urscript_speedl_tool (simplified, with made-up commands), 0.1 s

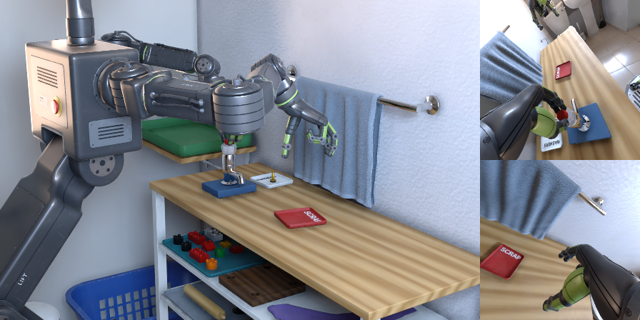R 158 455 1653, -1 100 1, 97 1 26, 92, tips 15 -7 124, 24 101 125, 6 101 125, -10 40 66, -21 39 60. L -35 523 2039, 0 100 2, -70 -1 72, 16, tips 16 -32 124, 24 -62 126, 6 -64 125, -10 -40 58, -21 -40 52. Base. Camera 681, 0 28 96, 100 0 0

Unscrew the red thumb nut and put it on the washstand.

right: speedl(in_tool([0.000, 0.000, 0.000, 0.00, 0.00, 0.00]), a=5)
right: rq_move(10)
right: set_thumb([0.000, 0.000, 0.000])
right: set_index([0.000, 0.000, 0.000])
right: set_middle([0.000, 0.000, 0.000])
right: set_ring([0.000, 0.000, 0.000])
right: set_little([0.000, 0.000, 0.000])
left: speedl(in_tool([-0.003, 0.002, -0.004, 0.00, 0.02, -1.25]), a=5)
left: rq_move(251)
left: set_thumb([0.000, 0.000, 0.000])
left: set_index([0.000, 0.000, 0.000])
left: set_middle([0.000, 0.000, 0.000])
left: set_ring([0.000, 0.000, 0.000])
left: set_little([0.000, 0.000, 0.000])
set_base([0.000, 0.000, 0.00])
